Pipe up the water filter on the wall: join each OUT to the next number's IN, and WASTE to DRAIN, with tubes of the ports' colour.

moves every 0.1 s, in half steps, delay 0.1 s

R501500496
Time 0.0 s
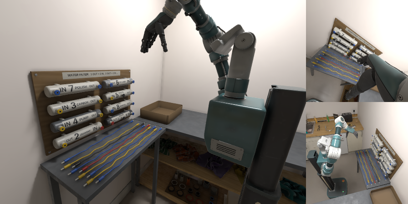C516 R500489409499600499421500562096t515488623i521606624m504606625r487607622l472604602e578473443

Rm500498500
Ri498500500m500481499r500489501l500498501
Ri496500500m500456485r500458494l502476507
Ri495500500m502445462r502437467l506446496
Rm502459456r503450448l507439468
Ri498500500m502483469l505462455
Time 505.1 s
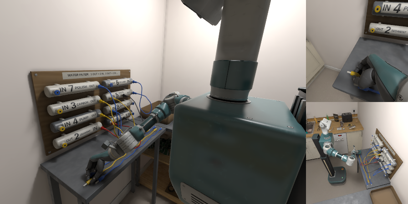C516 R439627376472584453414501552003t516535623i516560624m507545564r490541558l479542552e532553432

Rt499502500i500497500m500499502
R500500497t499503499i500496499m500500501
Rt500504499i501495499m500500499r500501499
R500500497t500505498i501494498r500501498l500501499
Rt500504499i501495499m500500498
Rt500501500i500499500m500500499
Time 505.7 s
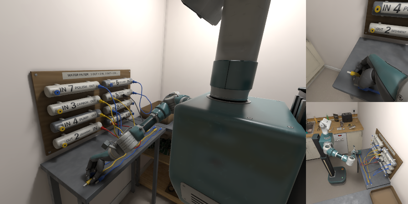C516 R439627376473584453414501552002t516535623i516559625m507544565r490542557l478541552e532553432

Rm500500501r500500501l501499501
Rt500503499i500497499m500500502
Rr500500502
Rl500500501
R500498497m500500501
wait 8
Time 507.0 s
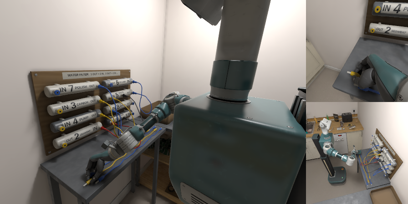C516 R439627376472584453414501552002t516535623i516560625m507544566r490542559l478541554e532553432

hold
hold
R501500499
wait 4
R500498497
R500496497t499502500m500500501r500499501
R500492497l501500501
hold
hold
hold
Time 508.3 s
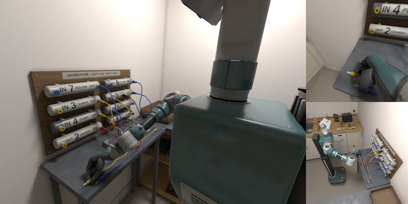C516 R439626376472584453414501552003t515534624i516560625m507544567r490541560l479541554e532552433

Rt500501500i500499500
Rt501500500i500499500
R500498497t500499500i500501500
Rt500498500i500502500
Rt500497500i500503500
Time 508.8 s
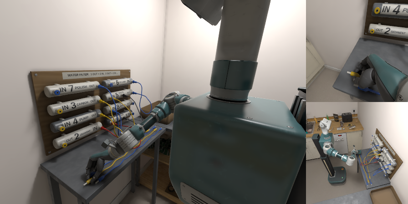C516 R439626376472584453414501552004t515533624i516560625m507544567r490541560l479541555e532552433

Rt500496500m500500501r500500501l500500501
Ri499502500m500500502r500499503l500500502
Rt500498500i499502500m499501503r500498503
Rm499500502r500499503l500500502
Rt500499500i500501500m500500502r500500502
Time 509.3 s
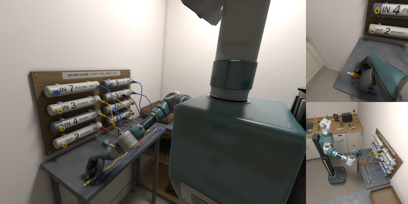C516 R439626376472584453414501552010t515529624i515564625m506545570r490540563l479540556e532552433

R501494499m500500502r500500502l500500502
R501486499i500501500m500500502r500500502
R503474500m500500502l500499501
R503464503501500499500
R508460511m500500502e508458509
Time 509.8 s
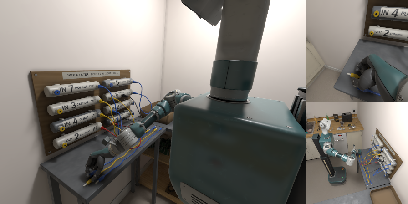C516 R439622376472584453414501551012t515528624i515566625m506544573r490540566l478540559e532550433

R514462520500500497500l501499501e517452512
R515468524499500496500m500499501
R512474519
R508484511500500497500
R503492503
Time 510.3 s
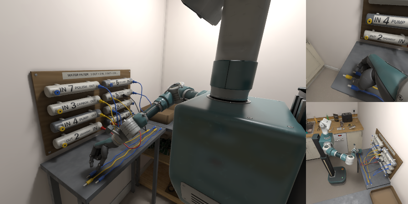C516 R442613381474584453414503552011t515528624i515566625m506543574r490540566l479539560e536540436

hold
hold
R496512490501498501500
R490524481
R486534471500500503500
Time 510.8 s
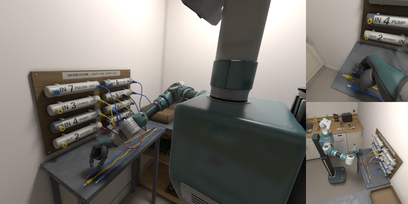C516 R442615381475585453414503551011t515528624i515566625m506543574r490540566l479539560e536539435

R482540470501500504500
R489542477501498504500e483542488
R493538484e487532490
R499532493
R500522497
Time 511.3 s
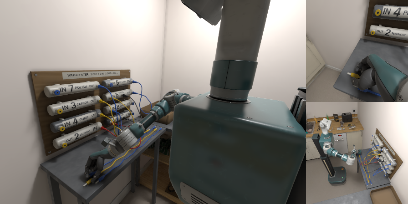C516 R438625376474584453413501550011t515528624i515566625m506543574r490540566l479539560e531550433

R500512497
hold
Rt500503500i500498500
Rt500507499i501494499m500500498r500500498l500501498
Rt500509498i501492498m500500497r500500497l501500497
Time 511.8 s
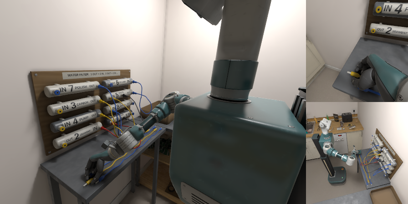C516 R438627376473584453413501550010t516529624i515565625m506543574r490540566l479539560e531552432

Rt500510497i501491497m500500497r500500497l501500497
Rt500508498i501493498m500500497r500500497l501500497
Rm500500497r500500497
Rt499505499i500496499m500500497r500500497l500500498
Rt499506498i500495498m500500497r500500497l500500498
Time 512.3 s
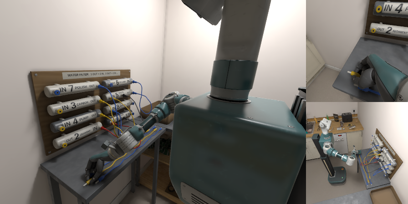C516 R438627376473584453413501550001t517535623i516559624m507543569r490540561l479539555e531553432

Rm500500497l500500498
Rt499507498i501493498m500500497r500501497l500501498
Rm500500497l500501498
hold
Rm500501498r499501499l500501499
hold
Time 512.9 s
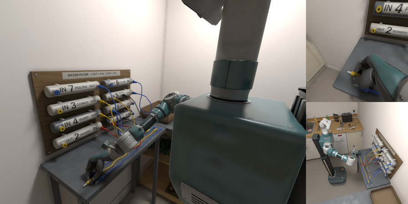C516 R438627376473584453413501550001t516535623i516559624m507544564r490540557l479541552e531553432

hold
Rr500502499l500501499
R500500497
R500496497i501494499m500501500
R501494499
R501494499t500503499i501497499l500500501
Rt500499500i500499499m500499502r500500501l501499502
Rm500499503r500499502l501499503
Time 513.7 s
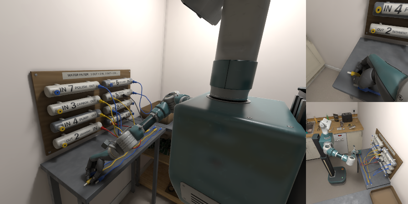C516 R438626376473584453413501550003t515535623i516560625m507545563r490543556l478542551e531552432

Rt500501500i500499500m500499503r500499503
hold
R500498497t500501500i500499500m500500499r500500499l500500499
Rt500499500i500500499
Rt500498500i500501500
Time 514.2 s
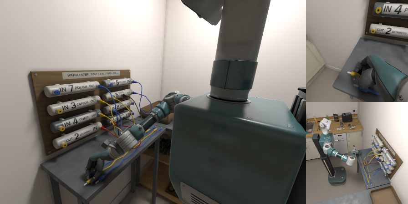C516 R438626376473584453413501550003t515534624i516560625m507544566r490542559l479541553e531552432

Rr500501499
Rt500498500i500501500
Rt500497500i500502500m500501503r500499504l500499503
Ri499503501m500500504r500499504
R500498497t500497501
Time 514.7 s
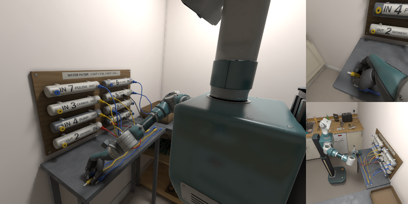C516 R438626376473584453413501550007t515531624i516562624m507544565r490542558l478541553e531552432

R500490497m499500502r500500502l500500502
R501480499i500501500m499498504r500500502
R503468503l500500502
R507460507m500500505r500500502
R511458517500502497500m500500502r500500502l501500502e513454510
